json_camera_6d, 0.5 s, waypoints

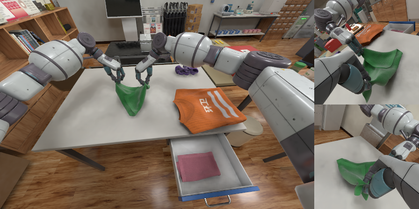R -82 -151 701, -3 67 75, -96 20 -21, 0, tips 22 49 153, 30 72 154, 6 66 156. L -266 -164 710, 2 66 75, -100 -2 5, 0, tips 21 -45 154, 28 -66 156, 5 -65 154. Base. Head -6 49. Camera 1350, 0 -66 -75
{"right": {"position": [-0.082, -0.151, 0.701], "rotation": [0.291, 0.719, -0.631, -0.956, 0.199, -0.215], "gripper": 0.000, "thumb": [0.022, 0.049, 0.153], "index": [0.030, 0.072, 0.154], "middle": [0.006, 0.066, 0.156]}, "left": {"position": [-0.266, -0.164, 0.710], "rotation": [-0.049, 0.752, -0.657, -0.999, -0.021, 0.050], "gripper": 0.000, "thumb": [0.021, -0.045, 0.154], "index": [0.028, -0.066, 0.156], "middle": [0.005, -0.065, 0.154]}, "base": [0.000, 0.000, 0.000], "head": [-0.098, 0.851]}

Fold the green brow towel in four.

{"right": {"position": [-0.074, -0.162, 0.651], "rotation": [0.224, 0.729, -0.647, -0.974, 0.140, -0.179], "gripper": 0.000, "thumb": [0.024, 0.074, 0.143], "index": [0.029, 0.059, 0.149], "middle": [0.007, 0.053, 0.150]}, "left": {"position": [-0.279, -0.164, 0.652], "rotation": [0.005, 0.751, -0.660, -0.999, 0.029, 0.025], "gripper": 0.000, "thumb": [0.025, -0.077, 0.141], "index": [0.029, -0.044, 0.147], "middle": [0.007, -0.056, 0.150]}, "base": [0.000, 0.000, 0.000], "head": [-0.099, 0.852]}
